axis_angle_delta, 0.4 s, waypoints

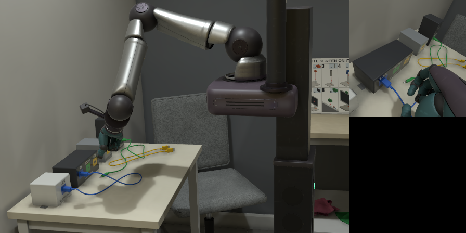R 514 170 119, 32 14 -94, 41 -91 0, 7, tips 17 31 105, 18 62 106, 7 43 73, -10 40 66, -21 39 59. Base. Camera -227 1430 615, 34 -91 -25, -94 -34 -5

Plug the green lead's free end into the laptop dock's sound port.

position: 3.3 -10.9 -3.5; rotation: -0.06 0.07 1.00 28.5; gripper: 1.1; thumb: 0.0 -0.3 0.1; index: -0.1 0.3 0.1; middle: 0.0 0.0 0.1; ring: 0.0 0.0 0.0; little: 0.0 0.0 0.1
base: 0.0 0.0 0.0
